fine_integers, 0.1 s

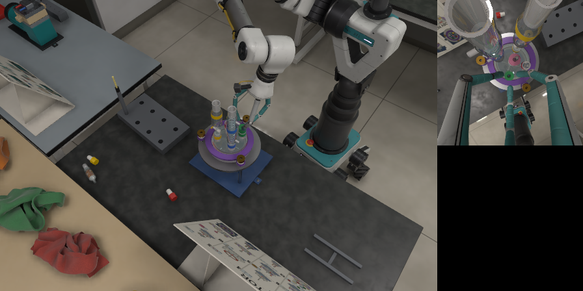R 578 -69 238, 22 -14 -96, -75 -66 -8, 34, tips 0 -23 200, 21 11 200, -20 12 199. Base. Camera 1099 408 1130, -37 -43 -82, -74 67 -2
57777,-6875,23758,28002,-12792,4078,3377,0,-2306,19979,2051,1144,19963,-2005,1190,19913,0,0,0

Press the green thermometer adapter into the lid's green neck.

58233,-6969,23246,28798,-13443,1714,3376,0,-2305,19901,2037,1170,19898,-2007,1202,19908,6,13,-2
